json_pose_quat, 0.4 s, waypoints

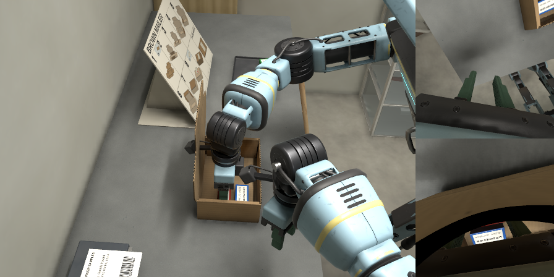R 554 41 27, 0 -1 -100, 0 -100 1, 71. L 432 274 174, 0 -1 -100, -58 -81 1, 34. Base. Camera 544 815 901, 5 -74 -67, -100 -7 1
{"right": {"position": [0.554, 0.041, 0.027], "rotation": [0.005, 1.000, 0.000, -0.001], "gripper": 0.071}, "left": {"position": [0.432, 0.274, 0.174], "rotation": [0.004, 0.952, -0.305, 0.000], "gripper": 0.034}, "base": [0.000, 0.000, 0.000]}

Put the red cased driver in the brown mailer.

{"right": {"position": [0.554, 0.041, 0.024], "gripper": 0.086}}
